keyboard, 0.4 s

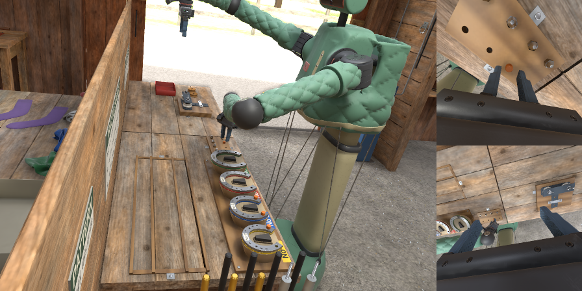R -135 294 1810, 0 100 0, -20 0 98, 110. L 153 774 1666, 0 100 0, -65 0 76, 31. Base. Camera 1664, 7 44 89, 99 -15 0

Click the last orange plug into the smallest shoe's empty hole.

L> f17
